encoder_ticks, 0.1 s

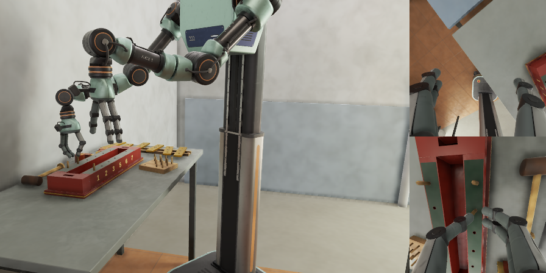R joints 28 17 46 25 -81 36, 518 -357 878, -6 17 -98, 65 -74 -17, 14, tips 0 -16 145, 12 15 147, -12 15 146. L joints 38 -10 67 -8 -105 94, 597 157 1056, 0 0 -100, 0 -100 0, 126, tips 0 75 145, 12 -74 147, -12 -74 147. Torso joints 917. Base. Camera 923 969 1222, -63 -75 -20, -77 64 2
2371,2239,2571,2327,1122,2453,14,0,-16,145,12,15,147,-12,15,146,2481,1933,2807,1954,852,3119,126,0,75,145,12,-74,147,-12,-74,147,917,0,0,2048

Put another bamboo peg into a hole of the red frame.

2376,2230,2519,2311,1167,2443,20,0,-21,149,12,15,147,-12,15,146,2489,1932,2795,1953,854,3122,126,0,75,145,12,-74,147,-12,-74,147,915,0,0,2048
